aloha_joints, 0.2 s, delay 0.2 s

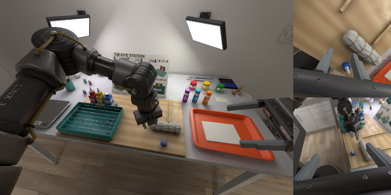R joints 44 74 -10 141 -51 33 -85, 355 -219 301, 13 90 -42, 99 -13 3, 110. L joints 108 8 -105 113 -70 -1 40, 472 29 102, 19 -9 -98, 39 -90 16, 44. Torso joints 605. Camera 134 9 560, 76 8 -65, 11 -99 0
[1.877, 0.132, -1.828, 1.978, -1.214, -0.017, 0.694, 0.40, 0.770, 1.295, -0.172, 2.461, -0.886, 0.576, -1.492, 1.00, 0.605]

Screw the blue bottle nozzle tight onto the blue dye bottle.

[1.860, -0.103, -1.834, 1.763, -1.231, 0.217, 1.086, 0.40, 0.776, 1.291, -0.174, 2.462, -0.889, 0.574, -1.489, 1.00, 0.605]
